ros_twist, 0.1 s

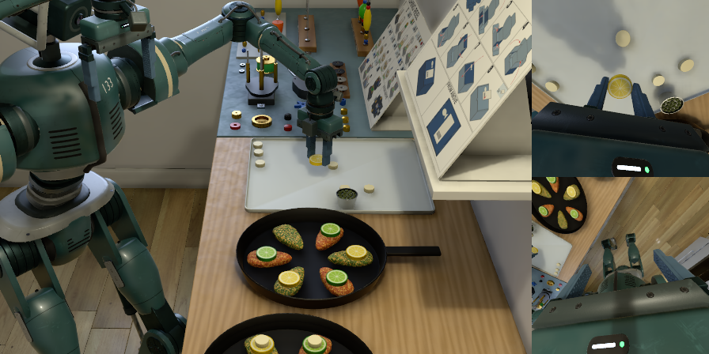R 346 -67 475, 0 0 -100, 0 -100 0, 110. L 338 507 67, 0 0 -100, 99 -10 0, 40. Base. Camera 1304 -783 1014, -56 63 -53, 75 66 -1

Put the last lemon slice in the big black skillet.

right_twist: {linear: {x: 0.000, y: 0.000, z: 0.000}, angular: {x: 0.00, y: 0.00, z: 0.00}}
right_gripper: {position: 0.110}
left_twist: {linear: {x: 0.085, y: -0.213, z: 0.013}, angular: {x: 0.00, y: 0.00, z: 0.00}}
left_gripper: {position: 0.039}
cmd_vel: {linear: {x: 0.000, y: 0.000}, angular: {z: 0.00}}
